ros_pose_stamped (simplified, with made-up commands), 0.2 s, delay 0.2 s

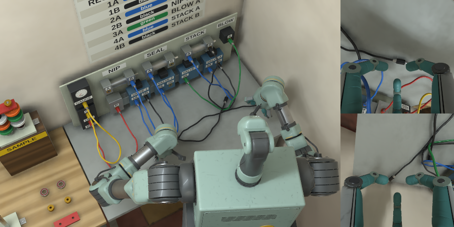R 546 -189 110, 31 0 -95, 89 34 29, 41, tips 0 -29 132, 24 14 133, -25 14 132. L 380 232 48, 22 10 -97, -97 9 -21, 42, tips 0 29 132, 25 -15 132, -25 -14 133. Base. Camera -454 222 1761, 51 -2 -86, -5 -100 -1
right_pose: {position: {x: 0.5461, y: -0.1890, z: 0.1099}, orientation: {x: 0.567, y: 0.809, z: 0.088, w: 0.128}}
right_gripper: {position: 0.0411}
right_thumb: {thumb_x: 0.0000, thumb_y: -0.0289, thumb_z: 0.1325}
right_index: {index_x: 0.0242, index_y: 0.0142, index_z: 0.1325}
right_middle: {middle_x: -0.0247, middle_y: 0.0145, middle_z: 0.1321}
left_pose: {position: {x: 0.3795, y: 0.2324, z: 0.0480}, orientation: {x: -0.672, y: 0.731, z: -0.036, w: 0.117}}
left_gripper: {position: 0.0415}
left_thumb: {thumb_x: 0.0000, thumb_y: 0.0285, thumb_z: 0.1323}
left_index: {index_x: 0.0254, index_y: -0.0148, index_z: 0.1325}
left_middle: {middle_x: -0.0245, middle_y: -0.0143, middle_z: 0.1331}
base: {forward: 0.0000, left: 0.0000, turn_left: 0.000}

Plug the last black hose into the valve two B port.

right_pose: {position: {x: 0.5462, y: -0.1888, z: 0.1101}, orientation: {x: 0.567, y: 0.809, z: 0.088, w: 0.128}}
right_gripper: {position: 0.0417}
right_thumb: {thumb_x: 0.0000, thumb_y: -0.0288, thumb_z: 0.1325}
right_index: {index_x: 0.0244, index_y: 0.0144, index_z: 0.1326}
right_middle: {middle_x: -0.0251, middle_y: 0.0145, middle_z: 0.1320}
left_pose: {position: {x: 0.3749, y: 0.2406, z: 0.0191}, orientation: {x: -0.625, y: 0.775, z: -0.024, w: 0.092}}
left_gripper: {position: 0.0416}
left_thumb: {thumb_x: 0.0000, thumb_y: 0.0290, thumb_z: 0.1323}
left_index: {index_x: 0.0256, index_y: -0.0150, index_z: 0.1326}
left_middle: {middle_x: -0.0250, middle_y: -0.0142, middle_z: 0.1326}
